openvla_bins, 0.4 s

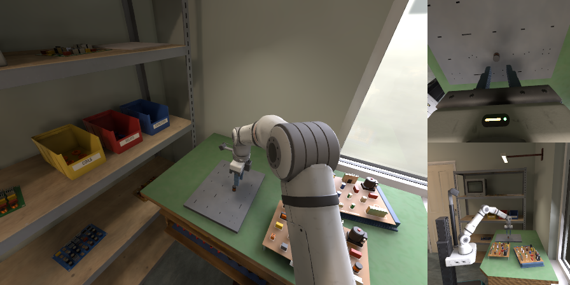R 109 165 813, 0 84 54, 49 -47 74, 34. Base. Camera 659, 0 -84 -54

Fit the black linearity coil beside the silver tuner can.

119 139 138 128 128 128 78 128 128 128
